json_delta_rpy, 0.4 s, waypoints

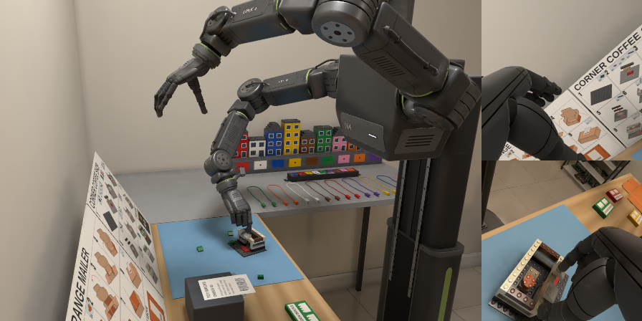R 371 -193 866, -11 -5 -99, -28 96 -2, 27, tips 12 12 105, 12 66 105, 5 36 62, -8 34 55, -18 33 50. L 568 -22 1250, 0 0 -100, -100 0 0, 81, tips 13 10 103, 18 -89 104, 3 -90 105, -11 -90 102, -24 -88 86. Base. Camera 697 898 1412, -27 -92 -29, -96 27 1

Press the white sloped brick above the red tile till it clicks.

{"right": {"position": {"x": 0.0, "y": -0.3, "z": -3.7}, "rotation": {"roll": -0.3, "pitch": -0.1, "yaw": 0.0}, "grip": 0.34, "thumb": {"thumb_x": 0.2, "thumb_y": -0.6, "thumb_z": 0.0}, "index": {"index_x": 0.0, "index_y": 2.0, "index_z": 0.0}, "middle": {"middle_x": 0.0, "middle_y": 0.5, "middle_z": -0.5}, "ring": {"ring_x": 0.0, "ring_y": 0.0, "ring_z": 0.1}, "little": {"little_x": 0.8, "little_y": -0.5, "little_z": 0.0}}, "left": {"position": {"x": 0.8, "y": 0.1, "z": -0.6}, "rotation": {"roll": 0.0, "pitch": 0.1, "yaw": 0.0}}, "base": {"forward": 0.2, "left": 0.0, "turn_left": 0.0}}
